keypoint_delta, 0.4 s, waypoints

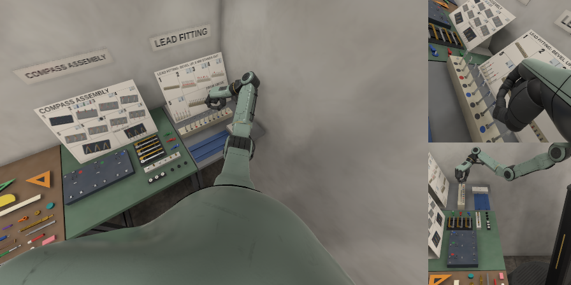R -7 625 657, -23 97 5, -92 -23 30, 0, tips 22 50 128, 26 62 129, 8 54 76, -14 52 67. Base. Head 14 56. Camera 1532, 0 83 56, 100 0 0

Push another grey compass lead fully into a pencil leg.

R500511502505501497496499500t504523485i504480486m500500500r500500501 B500500500
